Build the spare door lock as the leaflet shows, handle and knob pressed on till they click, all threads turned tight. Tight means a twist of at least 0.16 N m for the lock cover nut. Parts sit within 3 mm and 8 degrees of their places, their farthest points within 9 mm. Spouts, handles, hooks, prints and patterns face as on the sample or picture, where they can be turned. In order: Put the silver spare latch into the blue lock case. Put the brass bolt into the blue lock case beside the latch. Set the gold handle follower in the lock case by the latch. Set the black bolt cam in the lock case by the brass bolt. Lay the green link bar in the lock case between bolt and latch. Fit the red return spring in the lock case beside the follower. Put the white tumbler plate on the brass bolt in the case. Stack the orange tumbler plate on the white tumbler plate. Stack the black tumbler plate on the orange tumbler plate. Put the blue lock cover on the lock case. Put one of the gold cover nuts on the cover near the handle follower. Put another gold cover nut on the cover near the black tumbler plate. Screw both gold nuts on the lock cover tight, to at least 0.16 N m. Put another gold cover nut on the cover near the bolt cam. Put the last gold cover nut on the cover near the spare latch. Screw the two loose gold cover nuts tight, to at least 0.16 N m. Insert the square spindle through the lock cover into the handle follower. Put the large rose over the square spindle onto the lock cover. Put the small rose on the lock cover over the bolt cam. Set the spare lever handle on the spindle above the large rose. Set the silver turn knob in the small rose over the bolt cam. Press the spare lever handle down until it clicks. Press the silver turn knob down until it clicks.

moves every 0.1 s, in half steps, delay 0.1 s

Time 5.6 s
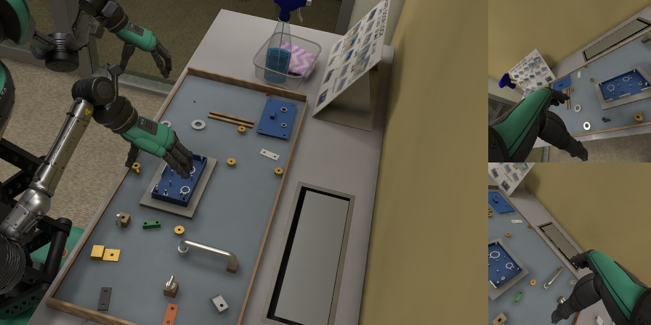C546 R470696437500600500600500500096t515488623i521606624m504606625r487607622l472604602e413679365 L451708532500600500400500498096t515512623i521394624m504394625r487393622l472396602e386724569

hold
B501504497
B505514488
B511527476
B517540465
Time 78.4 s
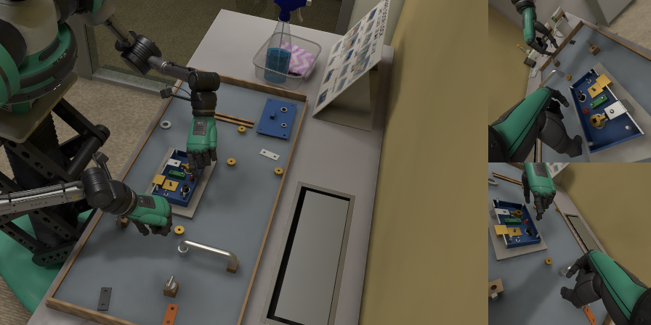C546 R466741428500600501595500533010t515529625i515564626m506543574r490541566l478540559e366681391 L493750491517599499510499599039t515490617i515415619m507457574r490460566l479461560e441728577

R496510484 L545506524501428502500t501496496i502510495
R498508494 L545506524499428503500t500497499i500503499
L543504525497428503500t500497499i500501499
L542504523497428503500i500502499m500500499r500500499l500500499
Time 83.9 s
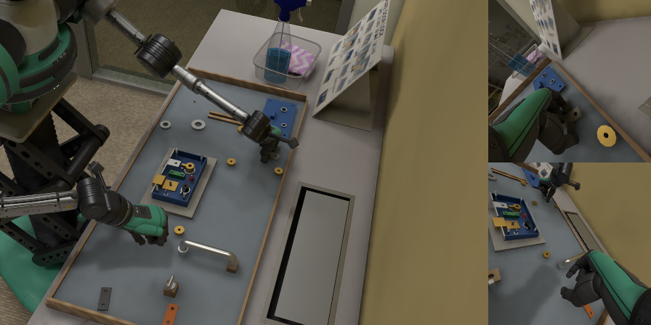C546 R465742424500600500595500533010t515529625i515564626m506543574r490541566l478540559e364679391 L540768520500600500455500411009t517470606i518436607m506457573r490460565l479461559e459706546

Lm500500497r500500497
Lm500500497r500500497l500500498
Lm500500497r500500497l500500498
L499496498
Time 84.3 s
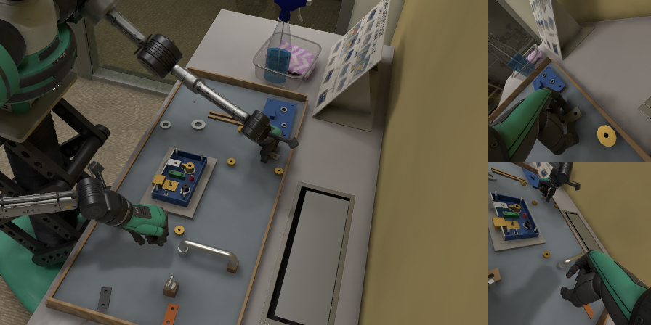C546 R465742424500600500595500533010t515529625i515564626m506543574r490541566l478540559e364679391 L540768520500600500455500411009t517470606i518436607m506457569r490460561l479461556e459706546

L497488497500502500500m500500497r500499498l500499498
L484476491500510500500
L465470481499520498500
L440468464499534498500m500499499r499499499l500499499
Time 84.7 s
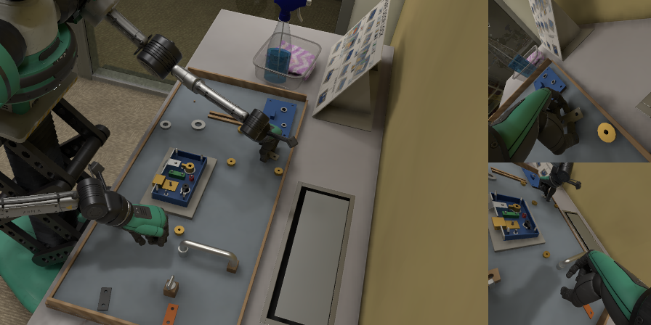C546 R466742424500600501595500533010t515529625i515564626m506543574r490541566l478540559e364679391 L539766519500600500453500412009t517470606i518436607m506457565r490459558l479460553e458708549

L419472453497544499500
L408476446497550499500
L405480443497554499500
L405484443497554499500
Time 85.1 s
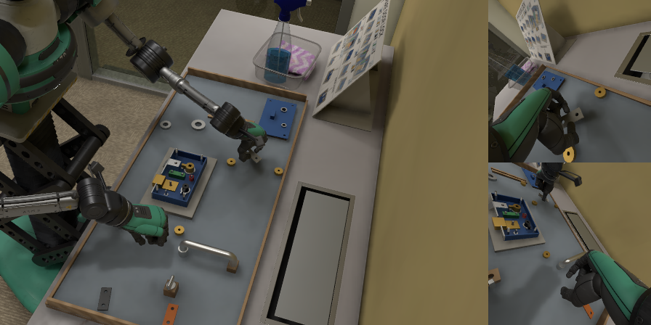C546 R465742424500600501595500533010t515529625i515564626m506543574r490541566l478540559e364679391 L524760510502600498430500429009t517470606i518436607m506456564r490459558l478459552e451720559

L407486443496554499500e474526539
L407486443496554499500e481518535
L407488445496554499500
L407488445496554499500
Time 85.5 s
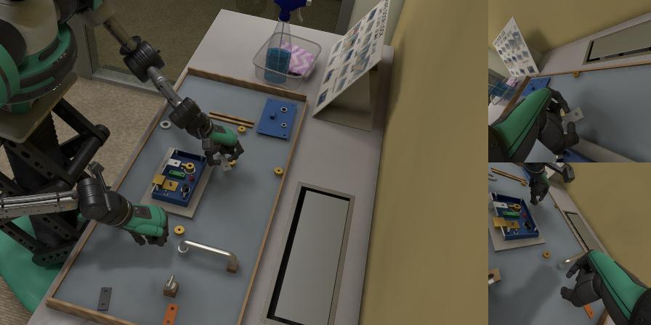C546 R465742424500600501595500533010t515529625i515564626m506543574r490541566l478540559e364679391 L505757498503600495408501461009t517470606i518436607m506456564r490459558l478459552e445726567

L407488443496554501500
L409488444496552501500
L414490446496550501500
L426496455496544501500e496502508
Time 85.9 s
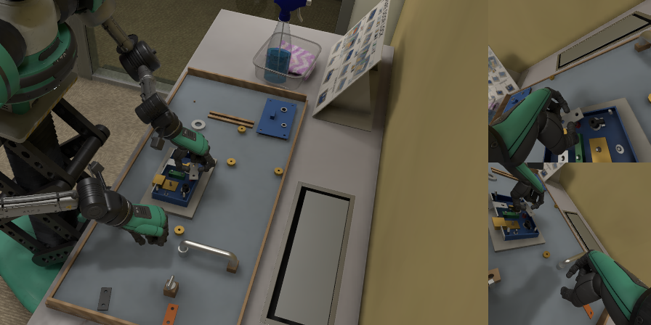C546 R465742424500600500595500533010t515529625i515564626m506543574r490541566l478540559e364679391 L485754486501600493400501499009t517470606i518436607m506456564r490459558l478459552e441729571

L440500464496536501500e500500506
L461508476496524501500
L478514487498512501500
L492518495
